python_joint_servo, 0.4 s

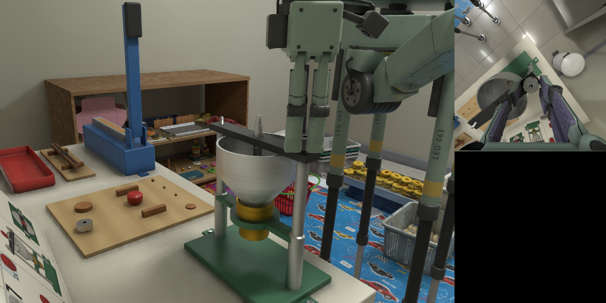R joints -64 119 82 81 62 101 -158, 731 165 1039, 0 0 -100, 69 73 0, 35. Torso joints 601. Camera 1096 428 1158, -64 -70 -31, -74 67 1
arm.servo_j([-1.113, 2.080, 1.437, 1.406, 1.083, 1.771, -2.761])
arm.gripper.move(0.035)
torso.move(0.601)

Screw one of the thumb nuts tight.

arm.servo_j([-1.109, 2.061, 1.415, 1.406, 1.104, 1.788, -2.580])
arm.gripper.move(0.012)
